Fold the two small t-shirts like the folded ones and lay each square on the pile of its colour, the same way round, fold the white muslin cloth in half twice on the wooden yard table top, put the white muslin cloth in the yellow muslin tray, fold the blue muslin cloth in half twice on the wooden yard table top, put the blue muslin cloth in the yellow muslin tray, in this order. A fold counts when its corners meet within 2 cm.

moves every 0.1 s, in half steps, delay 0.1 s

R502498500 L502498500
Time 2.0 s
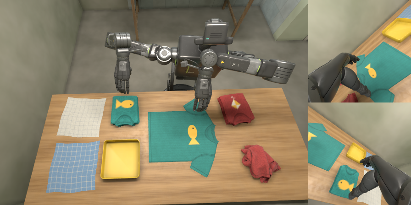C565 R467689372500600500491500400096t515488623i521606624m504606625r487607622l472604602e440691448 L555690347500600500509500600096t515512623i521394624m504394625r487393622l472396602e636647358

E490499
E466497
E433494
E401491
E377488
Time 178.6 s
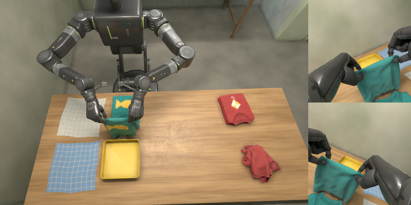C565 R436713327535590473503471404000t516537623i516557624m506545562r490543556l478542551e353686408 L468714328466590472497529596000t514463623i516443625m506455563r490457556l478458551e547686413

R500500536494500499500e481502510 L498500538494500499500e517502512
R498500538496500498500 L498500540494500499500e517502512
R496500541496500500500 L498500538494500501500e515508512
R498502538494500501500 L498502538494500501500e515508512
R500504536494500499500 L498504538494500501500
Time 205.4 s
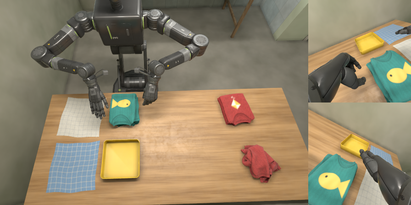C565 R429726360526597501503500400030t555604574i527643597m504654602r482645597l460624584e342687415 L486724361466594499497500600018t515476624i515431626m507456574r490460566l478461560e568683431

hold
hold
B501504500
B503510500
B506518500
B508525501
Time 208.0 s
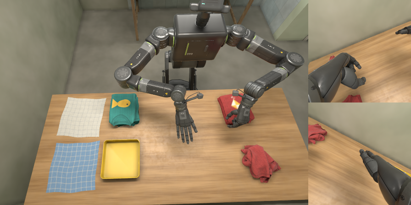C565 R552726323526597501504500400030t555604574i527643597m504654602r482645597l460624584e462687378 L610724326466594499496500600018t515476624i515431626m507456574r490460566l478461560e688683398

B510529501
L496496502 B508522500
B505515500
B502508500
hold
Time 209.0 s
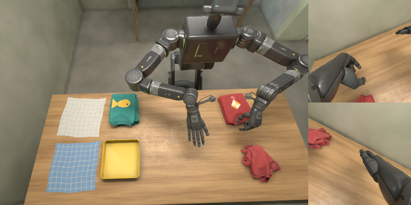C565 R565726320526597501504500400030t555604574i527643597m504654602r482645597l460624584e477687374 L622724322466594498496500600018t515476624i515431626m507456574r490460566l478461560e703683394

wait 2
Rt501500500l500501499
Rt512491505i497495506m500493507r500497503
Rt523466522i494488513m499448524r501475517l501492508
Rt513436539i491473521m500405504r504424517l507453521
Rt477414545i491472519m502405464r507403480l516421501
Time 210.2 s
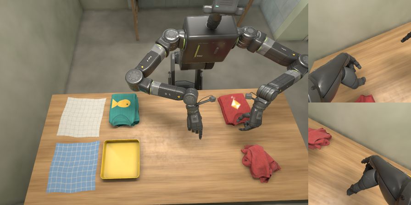C565 R565726320526597501504500400068t521492625i515607623m506544578r490540570l477538565e477687374 L622724322466594499496500600018t515476624i515431626m507456574r490460566l478461560e703683394

Rt497497499 E519498
Rl500500498 E540494
Rl500500499 E554492
E547493
hold
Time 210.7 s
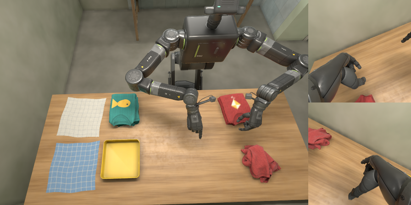C565 R565726320526597501504500400072t515487623i515606624m506544575r490540566l479539560e477687374 L622724322466594499496500600018t515476624i515431626m507456574r490460566l478461560e703683394

hold
hold
hold
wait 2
Rt500501500i500499500 L502498500
R502496500500496500500t500503501i500497501 L511498495
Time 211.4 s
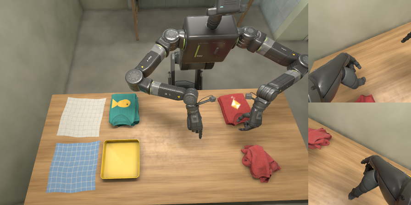C565 R565726320526597501504500400072t515488623i515606624m506544575r490540566l479539560e477687374 L622724322466594499496500600018t515476624i515431626m507456574r490460566l478461560e703683394

R504494497500492502500t500511503i500489503m500500497r500500498l500501498 L520496487500502498500t500501500i500499500
R507492495500488502500t500503501i500497501m500500499r500499500l501500500 L531496480501504496500
R509490495500484502500t500503500i500496500 L542494473499506496500t500502500i500498500
R511488493500480502500t499500500i500499500m500500501r500500501l500500501 L553494465499506494500t500502500
R513486490497476504500t500506501i500492501m500500499r500501498l500500498 L564492458499506492500t500502500i499498500
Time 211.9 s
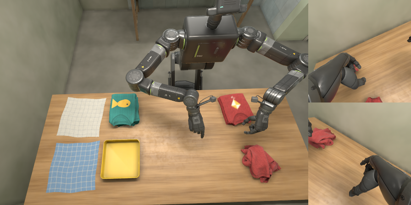C565 R566725318524597504515500401062t515494625i515598625m506544573r490540566l479539559e478686373 L630724317468595499499500600020t515477624i515429626m507456574r490460566l478461560e704683395

R516486488497474504500t500503500i500496500m500500501r500501500l499500500 L573492451499508492500t500503500i499497500
R518486486499470504500t500505499i499494499l500500501 L582492444499510492500i500498500
R518484486499470504500t500507499i500498499 L586492443499510492500t500504500i500496500
R518484486497470504500t500509500i500496500 L584494445499508490500t500501500i500499500e491492489
R516484488498472502500t500505500i500494500 L577494450499508490500t500503500i500496500
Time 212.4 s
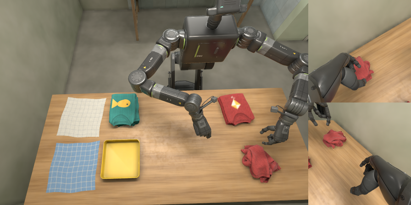C565 R571722315519598508539500408050t515503625i515591625m506544574r490541566l479539560e482685371 L652722302475597502507500600026t515481624i515425626m507456574r490460566l478461560e704683395

R513486490498474502500t500504500 L569492455499508492500i500498500
R509488493498478502500t500503500i500495500 L555492463499506494500t500503500i500497500
R509490495498482502500t500503500i500495500 L544494472497504494500
R506492497498488502500t500503500i500495500 L535494479497504496500t501502500i500498500
R504494497500492502500t500503500i500496500 L526496483499504496500
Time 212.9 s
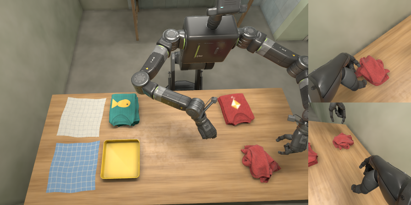C565 R574719312515598510558500418039t515509625i515582625m506544574r490541566l479539560e486684368 L668721292482598502513500599030t514484624i515422626m506456574r490460566l478461560e700682390

R502496500500494500500t500503500 L513496492
Rt500503500 Lt500501500
Rt500503500
Rt500503500i500495500m500500499l500500499
Rt500501500i499500500m500499500
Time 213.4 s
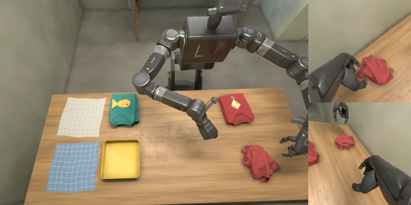C565 R575719312514598510560500420033t515513625i515579625m506544574r490541566l479539560e487684367 L671721290483599502515500599032t515486624i515421626m506456574r490460566l478461560e699682389

R498498502i500501500m500499500
Rm500500501
R496498501m500501500l501500501
hold
hold
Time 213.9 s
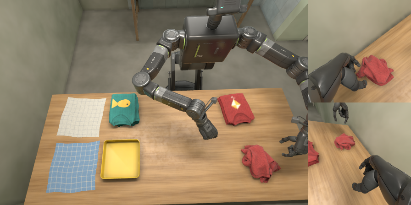C565 R575719311514598510560500420033t515514625i515579625m506544574r490541566l479539560e487684367 L671721290483599502514500599032t515486624i515421626m506456574r490460566l478461560e699682389

hold
L503506494498496498500
L510516487499492496500t500501500i500499500
L512522485499490496500
L512524483497488494500t500501500i500498500
L515526482495488493500t500501500i500499500
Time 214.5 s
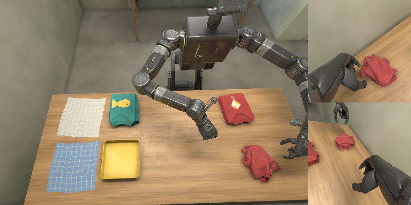C565 R575719312514598510560500420033t515514625i515579625m506544574r490541566l479539560e487684368 L673724287485599501510501600033t515486624i515420626m506456574r490460566l478461560e698683388

L517528480495488493500t500502500i500499500
L521534477497486492500i500499500
L520536472497484490500i500498500
L520540472495482489500t500501500e478508481
L520542472495482489500t500501500e475508478
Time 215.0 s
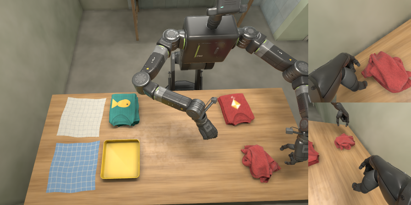C565 R575719312514598510560500420033t515514625i515579625m506544574r490541566l479539560e487684368 L678734281492600496498503600036t515488624i515418626m506456574r490460566l478461560e694686384

L522542475497484492500t500501500
L517544476497486492500t500501500i500499500
L513542480497490494500
L506540485499494496500
L503536490498496498500
